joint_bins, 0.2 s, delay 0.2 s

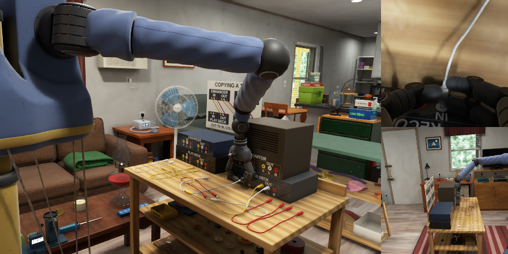R joints 83 51 -109 93 -62 -10 49, 777 -410 834, 9 -2 -100, 14 99 -1, 3, tips 0 -14 159, 15 11 159, -15 12 161. Torso joints 822. Base. Camera -413 -1041 1319, 77 61 -18, 62 -78 3

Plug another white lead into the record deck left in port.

127 129 128 130 130 124 131 24 128 127 128 128 128 128 128 129 128 128 128 128 128
